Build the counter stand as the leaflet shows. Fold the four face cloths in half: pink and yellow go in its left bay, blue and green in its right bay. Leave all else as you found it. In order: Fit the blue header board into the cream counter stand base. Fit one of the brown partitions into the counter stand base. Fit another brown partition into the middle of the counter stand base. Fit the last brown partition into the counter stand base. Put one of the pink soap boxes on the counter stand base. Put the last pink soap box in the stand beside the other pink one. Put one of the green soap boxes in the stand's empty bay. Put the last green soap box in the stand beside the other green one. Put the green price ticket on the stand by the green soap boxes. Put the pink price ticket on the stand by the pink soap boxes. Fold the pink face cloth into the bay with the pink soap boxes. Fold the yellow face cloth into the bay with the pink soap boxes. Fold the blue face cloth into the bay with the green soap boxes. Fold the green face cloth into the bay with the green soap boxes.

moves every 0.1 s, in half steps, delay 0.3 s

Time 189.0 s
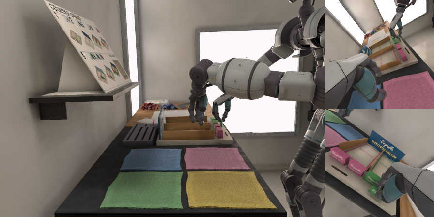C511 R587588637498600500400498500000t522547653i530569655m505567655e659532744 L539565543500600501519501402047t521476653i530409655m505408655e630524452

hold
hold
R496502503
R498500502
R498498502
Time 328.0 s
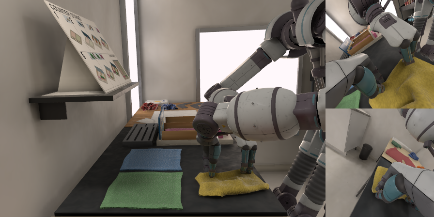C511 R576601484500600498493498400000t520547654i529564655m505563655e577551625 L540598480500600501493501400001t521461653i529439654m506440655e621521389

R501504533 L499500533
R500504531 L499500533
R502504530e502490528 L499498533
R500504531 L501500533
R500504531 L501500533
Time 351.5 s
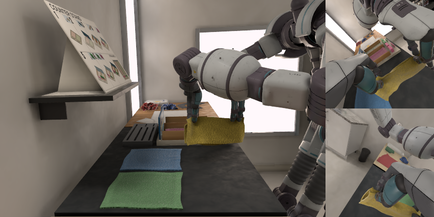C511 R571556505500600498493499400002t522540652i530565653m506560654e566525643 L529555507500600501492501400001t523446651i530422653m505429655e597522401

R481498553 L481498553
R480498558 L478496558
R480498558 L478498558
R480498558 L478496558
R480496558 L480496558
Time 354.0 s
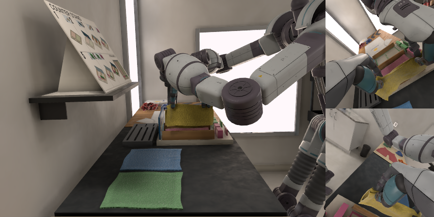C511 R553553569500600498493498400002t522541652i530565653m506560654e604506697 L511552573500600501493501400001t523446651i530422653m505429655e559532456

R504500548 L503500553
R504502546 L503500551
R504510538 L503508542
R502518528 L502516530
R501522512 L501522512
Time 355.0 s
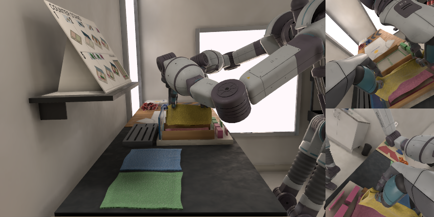C511 R554557586500600498493498400002t522540652i530565653m506560654e617503705 L512557591500600501493501400001t523446651i530422653m505429655e556534469

R499516486 L497516484
R499516484 L498514482
R499514484 L499514484
R499512484 L499512484
R499512486 L499512486
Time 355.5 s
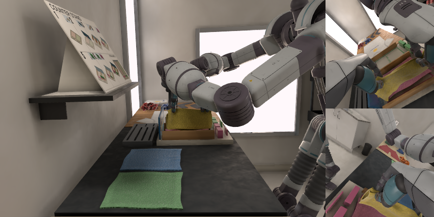C511 R554562583500600499493499400002t522540652i530565653m506560654e614505703 L512562588500600501493501400001t523446651i530422653m505429655e558537466

R501512487 L499512486
R500508490 L500508490
R501504494 L499506494
L500502498
R502502500
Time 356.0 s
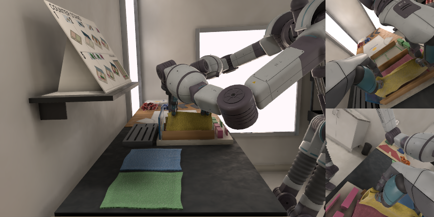C511 R553565579500600499493499400002t522541652i530565653m506560654e612508701 L512565584500600501493501400001t523446651i530422653m505429655e560538463

hold
hold
hold
hold
hold
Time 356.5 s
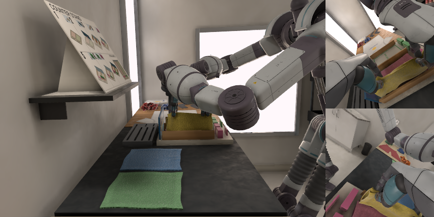C511 R553566579500600499493499400002t522541652i530565653m506560654e612508701 L512565583500600501493501400000t523446651i530422653m505429655e560538463

hold
hold
hold
hold
hold
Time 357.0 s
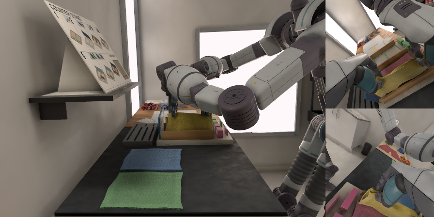C511 R553566579500600499493499400002t522541652i530565653m506560654e612508701 L512565583500600501493501400000t523446651i530422653m505429655e560538463

hold
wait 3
R500502500 L500502500
R500504502 L500504500
R501508504 L500506502
R501510504 L500508502
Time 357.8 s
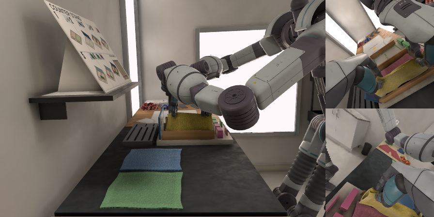C511 R553566579500600499493499400002t522541652i530565653m506560654e612508701 L512565583500600501493501400000t523446651i530422653m505429655e560538463

R501512504 L501510504
R501512506 L499510504
R500510510 L499510506
R501510512 L500510508
R501510514 L501510512
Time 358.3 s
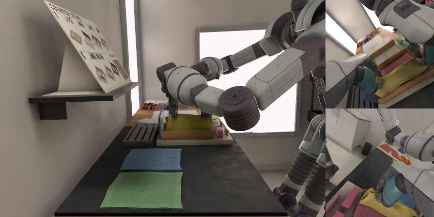C511 R554568580500600499493499400002t522540652i530565653m506560654e613509701 L512567584500600501493501400001t523446651i530422653m505429655e560539463

R501508516 L501508514
R500508518 L501506514
R502508518 L501506514
R502508518 L501508514
R502508518 L501508516
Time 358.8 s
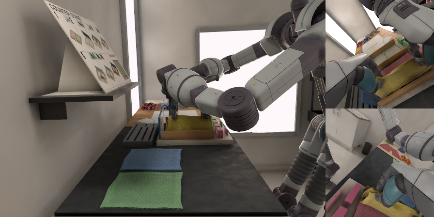C511 R554571584500600498493498400002t522541652i530565653m506560654e616508703 L512570587500600501493501400000t523446651i530422653m505429655e560540466

R502508518 L501508514
R501508516 L501508514
R501508516 L501510512
R501510516 L501510514
R501510516 L499510515
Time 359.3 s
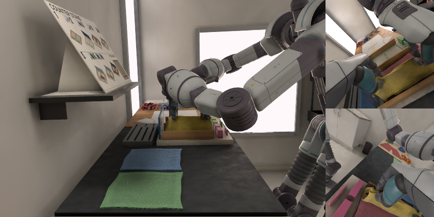C511 R554573588500600498493498400002t522540652i530565653m506560654e619507704 L513572591500600501493501400001t523446651i530422653m505429655e560541469

R501510516 L501510516
R501510516 L501510514
R501512516 L501510514
R501512516 L501510514
R501512516 L501512516
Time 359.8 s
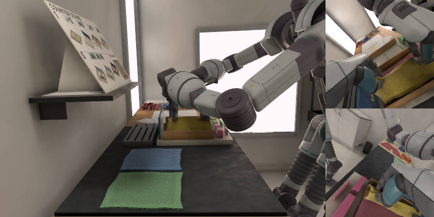C511 R554575592500600498493498400002t522540652i530565653m506560654e622507706 L513574594500600501493501400001t523446651i530422653m505429655e560542472

R501512516 L501512516
R502512518 L501510516e498496511
R502512518 L501510514
R501510516 L499510515
R503514514 L501514514
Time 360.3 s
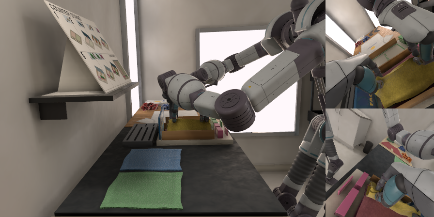C511 R555578596500600498493498400002t522541652i530565653m506560654e625506707 L513577598500600501493501400000t523446651i530422653m505429655e560542475

R501512514 L501512512
R501510514 L501508512
R501510514 L501510512
R501510512 L501508512
R501510512 L500510510
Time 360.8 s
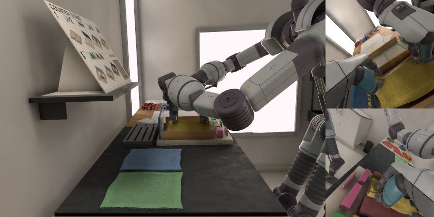C511 R555581600500600498493498400002t522540652i530565653m506560654e627506708 L513580601500600501493501400001t523446651i530422653m505429655e560543478

R503510512 L500508510
R503510512 L500508510
R501508512 L500508510
R501508512 L500508510
R500508510 L500506508
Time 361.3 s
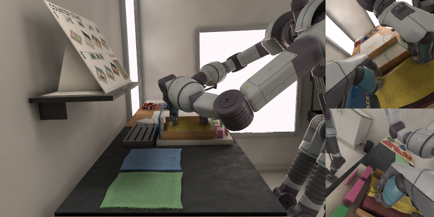C511 R555584603500600498493498400002t522540652i530565653m506560654e629505709 L513582604500600501493501400001t523446651i530422653m505429655e560544481

R502508508 L500506508
R501506506
R501504504
R500502502 L498500500
hold
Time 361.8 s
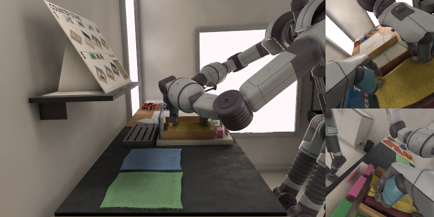C511 R555586605500600498493498400002t522540652i530565653m506560654e631505709 L514584606500600501493501400001t523446651i530422653m505429655e561544482

hold
L500500500
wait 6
Rt501512497i500495498m501496498 Lt500492497m501505498
Rt501504499i500504500m500507500 Lt500503500i500501500m501498499
Rt500494501i500516502m500520501 L500498500t499517502i500495501m500489500
Rt500489501i500519502m500525502 Lt498522502i500492501m500486500
R500498500i500515501m500517500 Lt499519501i500493501m500488500
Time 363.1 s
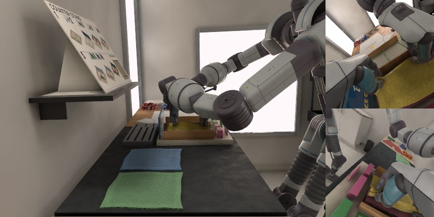C511 R555586605500600498493498400003t522541652i530566653m506563654e631505709 L514584607500600501493501400002t523447651i530422653m506428654e561544482

Lt500509501m500495500
Ri500502500m500501499
hold
hold
hold
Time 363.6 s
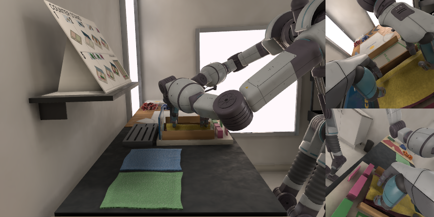C511 R555586605500600498493498400035t522530653i530586655m506586654e631505709 L514584606500600501493501400035t521470653i530414654m506414654e560544482

R500498500 L500498500
R500496500 L500496500
hold
R500498500 L500498500
hold
R500498500 L500498500
hold
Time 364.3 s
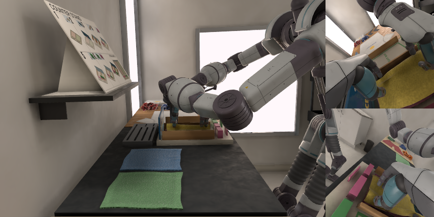C511 R555585605500600498493498400035t522530653i530586655m506586654e631505709 L514583607500600501493501400035t521470654i530414654m506414654e560544482

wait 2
R500496500 L500496500
R500492500 L500492500
R500486500e497488503 L500486500
R500484500 L500484500
R500480500 L500482500
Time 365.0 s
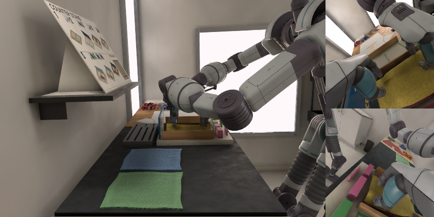C511 R555584605500600498493498400035t522530653i530586655m506586654e631505709 L514583607500600501493501400035t521470654i530414654m506414654e560544482

R500480500 L500480500
R500478500 L500480500
R500478500 L500478500
R500474498 L500472498
R501470496 L499468496
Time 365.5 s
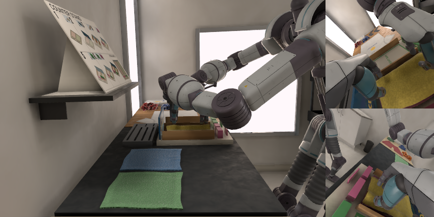C511 R555580605500600498493499400035t522530653i530586655m506586654e631502710 L514578606500600501493501400035t521470654i530414654m506414654e559542482

R502464491 L500464492
R501460487 L499460488
R503456485 L499456486
R503456485 L499456486
R503460487 L499460486
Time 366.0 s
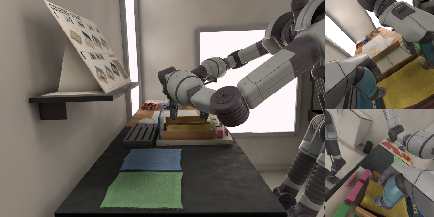C511 R556571604500600499493499400035t522530653i530586655m506586654e631500711 L514569605500600501493501400035t521470654i530414654m506414654e557539481

R501464487 L499464488
R500474492 L498476492
R501484494 L499484496
hold
hold
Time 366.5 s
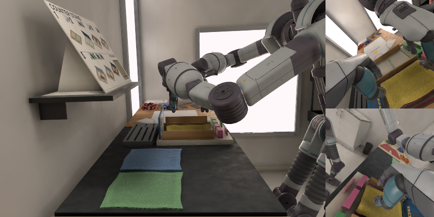C511 R556562601500600499493499400035t522530653i530586655m506586654e629498711 L513560602500600501493501400035t521470654i530414654m506414654e555536479

L500500500
hold
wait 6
R499502486t500497500i500503500m500503500 L500500480t500502499i500498500m500498500
R498502472t500494500i500507500m500507500 L497502456t500505499i500495500m500495500
R495504450t500491500i500509500m500510500e462514484 L494504424t500509500i500492500m500492500e512498434
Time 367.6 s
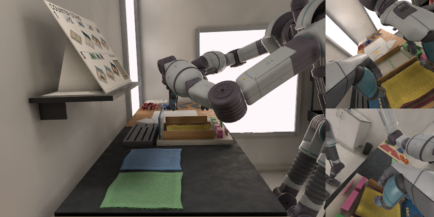C511 R556561600500600499493499400035t522530653i530586655m506586654e629498711 L513559602500600501493501400035t521470654i530414654m506414654e555535479

R495506438t500489500i500510500m500510500 L492506404t500510500i500490500m500490500
R493506430 L491506393t500509500i500492500m500492500
R496508431t500496500 L493508393i500495500
R494506432 L494504395
R494506434 L494504395
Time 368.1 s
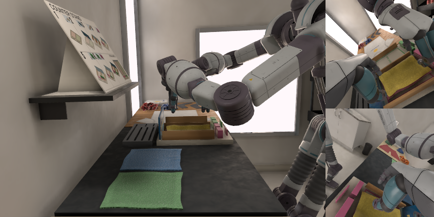C511 R555562588501600499493499400060t521518653i530598655m506598654e620503706 L512560583499600502493502400057t521481653i530403654m506403654e559536463

R494508432 L492506395
R492508432 L492506395
R490510435e446522460 L492508397
R489510437 L493508399
R487510439 L492510404
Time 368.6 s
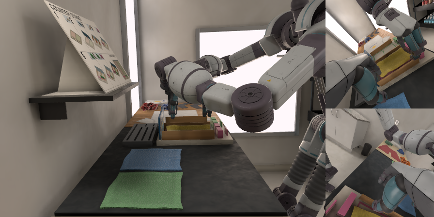C511 R554564571501600499493499400062t521517653i530599655m506599654e606511697 L510561557499600502493502400062t521483653i530401654m506401654e567535442

R485510440 L492512406
R482512443 L490512408e533482444
R482514443 L491514410e533480446
R480514445 L491514410
R480514445 L493516411
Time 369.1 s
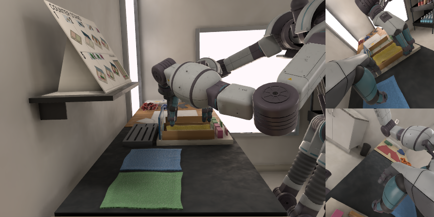C511 R550567556501600499493499400062t521517653i530599655m506599654e594516686 L508563532499600502493502400062t521483653i530401654m506401654e577533426

R478514447 L491514412
R475516448 L491514412
R469518451 L492514416
R464520455 L493514422
R457522460 L494516432
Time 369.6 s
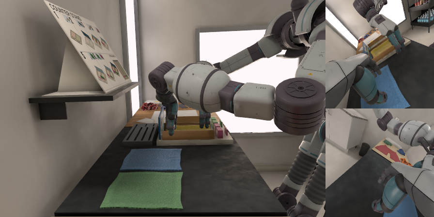C511 R544571541501600499493499400062t521517653i530599655m506599654e584522674 L506567508499600502493502400062t521483653i530401654m506401654e586529414

R450524468e471506461 L493514438
R446524475 L495514446
R443524482 L495514450
R441524484 L496512454
R441524484 L497510458
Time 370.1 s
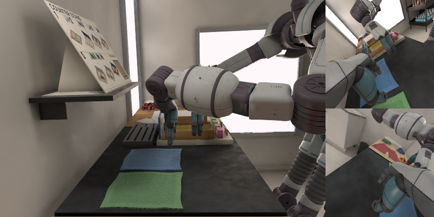C511 R533576533501600499493499400062t521517653i530599655m506599654e577524663 L505571493499600502493502400062t521483653i530401654m506401654e592527407

R442524486 L497510458
R442524486 L497512458500502498500e510488488
R448522487 L498512462
R454518487 L495510468
R468514493 L497508478
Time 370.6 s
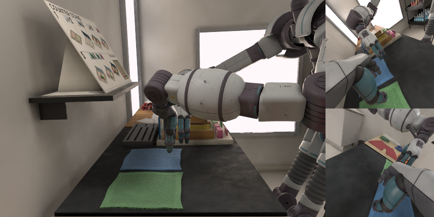C511 R518583529501600499493499400062t521517653i530599655m506599654e572527654 L504574481500600502493502400062t521483653i530401654m506401654e595525404

R479510496 L499504486
hold
hold
L500500500
hold
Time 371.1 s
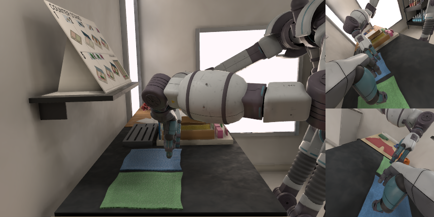C511 R511586527501600499493499400062t521517653i530599655m506599654e570528649 L503575476500600502492502400062t521483653i530401654m506401654e597524402

hold
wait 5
R496508499
R494520499
R492534500
R490540500
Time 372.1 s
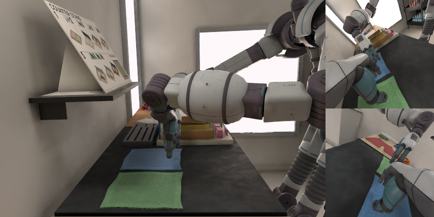C511 R511586527500600499493499400062t521517653i530599655m506599654e570528648 L503575476500600501492501400062t521483653i530401654m506401654e596524402

R488542501e499510488
R490540500
R492530500
R498524500
R498516500
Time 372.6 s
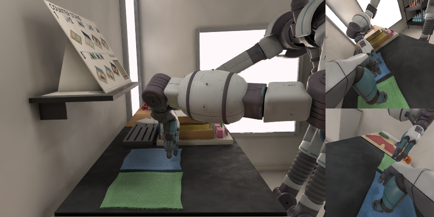C511 R508596527501600499493499400062t521517653i530599655m506599654e570531646 L503575476500600501492501400062t521483653i530401654m506401654e596524402

R500514500
R500512498
R500510500
R500508500
R500506500
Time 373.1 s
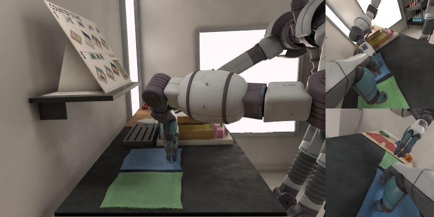C511 R508600527500600499493499400062t521517653i530599655m506599654e571533645 L503575476500600501492501400062t521483653i530401654m506401654e596524402

R502504500
hold
R500502500
hold
R500502500
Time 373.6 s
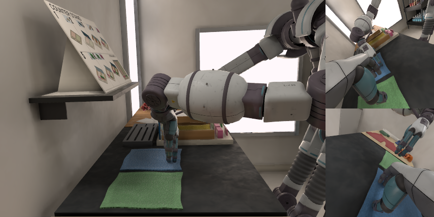C511 R508601527500600499493499400062t521517653i530599655m506599654e571533644 L503575476500600501492501400062t521483653i530401654m506401654e596524402

Rm500501500
hold
Rt500505500i500496500m500497500
Ri500495500m500495500
Rt500505500i500495500
Rt500505500i500494500m500495500
Ri500494500m500495500
Rt500505500i500494500m500495500
Rt500505500i500494500m500495500
Rt500505500i500494500m500495500
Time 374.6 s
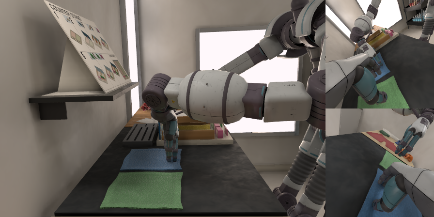C511 R508601527500600499493499400053t521520653i530593655m506594654e571533644 L503575476500600501492501400062t521483653i530401654m506401654e596524402

Rt500506500i500493500m500495500
Rt500506500i500493500m500495500
Rt500507499i500493499m500495500
Rt500507499i500492499m500495500
Rt500507500i500493500m500495500
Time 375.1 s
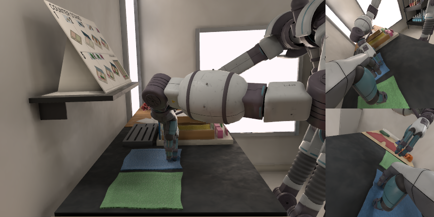C511 R508601527500600499493499400042t521523654i530584655m506586654e571533644 L503575476500600501492501400062t521483653i530401654m506401654e596524402

Rt500506500i500495500m500495500
Rt500506500i500494500m500495500
Rt500508500i500493500m500495500
Rt500508500i500493500m500495500
Rt500509499i500491499m500494500
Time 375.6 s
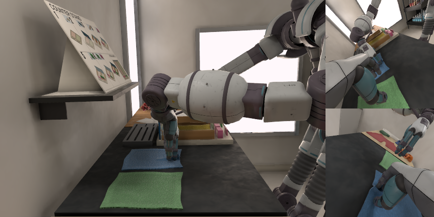C511 R508601527500600499493499400028t521529654i530576655m506579655e571533644 L503575476500600501492501400062t521483653i530401654m506401654e596524402

Rt500509499i500491499m500494500
Rt500509499i500491499m500494500
Rt500503499m500494499
Ri500494498m500494499
Rm500494499
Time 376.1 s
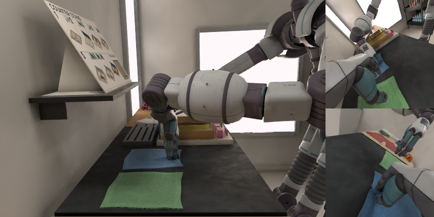C511 R508601527500600499493499400013t521536654i530567656m506570655e571533644 L503575476500600501492501400062t521483653i530401654m506401654e596524402

Rm500495500
Rt501506499i500499500m500500499
Rt501513497i500495498m500498498
Rt502520495i499491496m501496497
Rt502520494i499489495
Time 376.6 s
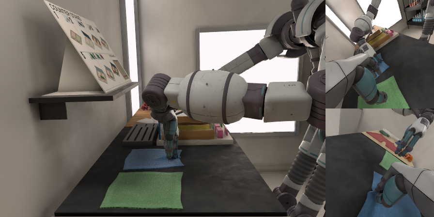C511 R508601527500600499493499400004t521537653i530559654m506563655e571533644 L503575476500600502492502400062t521483653i530401654m506401654e596524402

hold
Rt502518495
hold
hold
Rm500497499
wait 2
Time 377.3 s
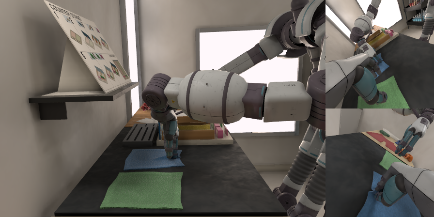C511 R508601527500600499493499400000t522541653i530561654m506561653e571533644 L503575476500600501492501400062t521483653i530401654m506401654e596524402

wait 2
R502500500
R504498499 L500502502
R508494498 L501502504
R512492497 L499502506
R520492500 L501502512
R527494500 L500504520
R535498499 L502506526
R536500498 L500506529
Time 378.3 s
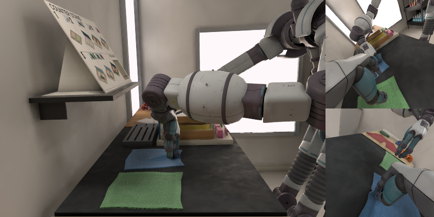C511 R511600527500600499493499400000t522541653i530561654m506560653e572533646 L503576478500600502492502400062t521483653i530401654m506401654e596524403

R538500498 L502506528
R538500498e508500517 L502506526
R540498497 L502506526
R540500497 L502506528
R538500498 L500506531
